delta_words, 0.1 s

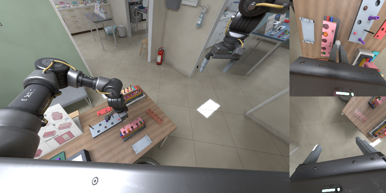R 358 306 420, 0 100 0, -100 0 4, 110. L -151 627 306, 0 100 1, -57 0 82, 9. Base. Camera 1621, 0 78 62, 100 0 0

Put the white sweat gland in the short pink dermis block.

R right 1 L right 50 up 3 near 4 tipaway 0 close 9 B500500500
